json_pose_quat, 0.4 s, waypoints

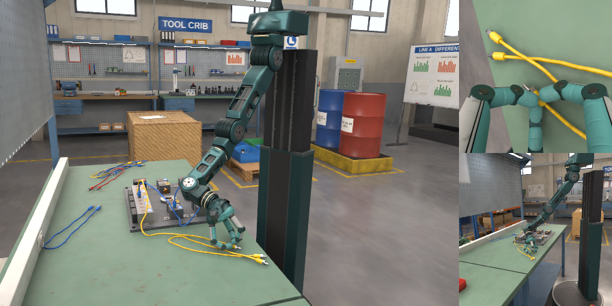R 479 188 858, -5 54 -84, 10 -83 -54, 7, tips 0 -5 131, 12 7 136, -13 8 139. Base. Camera 1268 820 1414, -74 -63 -24, -65 76 2
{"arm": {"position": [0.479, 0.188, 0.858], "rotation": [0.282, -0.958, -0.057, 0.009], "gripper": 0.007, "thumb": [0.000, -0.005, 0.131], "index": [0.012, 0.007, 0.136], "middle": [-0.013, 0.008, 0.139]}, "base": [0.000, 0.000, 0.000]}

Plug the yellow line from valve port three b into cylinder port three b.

{"arm": {"position": [0.476, 0.189, 0.873], "rotation": [0.283, -0.958, -0.052, 0.015], "gripper": 0.000, "thumb": [0.000, -0.011, 0.136], "index": [0.008, 0.005, 0.137], "middle": [-0.008, 0.005, 0.135]}}
